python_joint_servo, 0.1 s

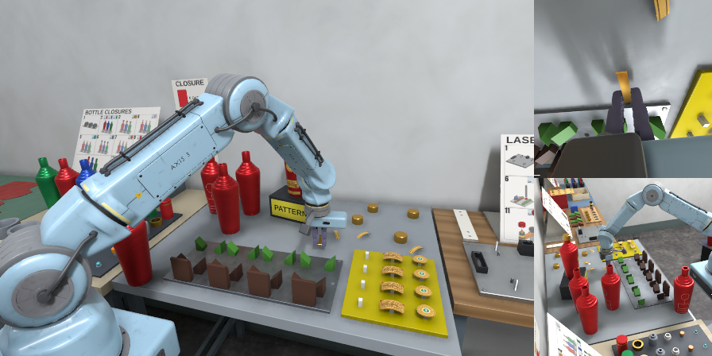R joints 35 56 7 84 -22 48 -41, 576 -300 22, 0 0 -100, 8 -100 0, 10. Torso joints 496. Base. Camera -195 -453 500, 88 33 -34, 32 -94 -8
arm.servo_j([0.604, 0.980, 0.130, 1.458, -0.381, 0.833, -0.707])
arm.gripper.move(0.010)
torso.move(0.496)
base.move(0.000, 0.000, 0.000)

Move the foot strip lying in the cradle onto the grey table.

arm.servo_j([0.551, 0.988, 0.056, 1.430, -0.299, 0.850, -0.483])
arm.gripper.move(0.007)
